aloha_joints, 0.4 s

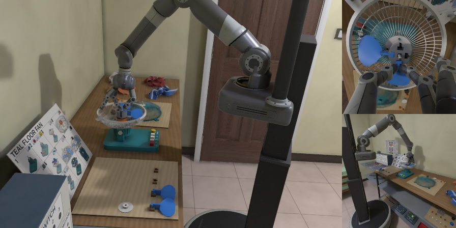R joints -2 48 -1 92 -7 42 -37, 673 28 192, 6 3 -100, 90 43 7, 1, tips 0 -15 175, 30 99 175, 0 9 178, -30 95 176. Torso joints 910. Base. Camera -50 1240 805, 32 -85 -42, -93 -37 6
[-0.043, 0.837, -0.013, 1.611, -0.123, 0.732, -0.654, 0.01, 0.000, -0.015, 0.175, 0.030, 0.099, 0.175, 0.000, 0.009, 0.178, -0.030, 0.095, 0.176, 0.910, 0.000, 0.000, 0.000]

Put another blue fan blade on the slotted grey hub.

[-0.044, 0.827, -0.014, 1.613, -0.126, 0.741, -0.655, 0.17, 0.000, -0.030, 0.175, 0.030, 0.110, 0.169, 0.000, 0.026, 0.178, -0.030, 0.108, 0.170, 0.910, 0.000, 0.000, 0.000]
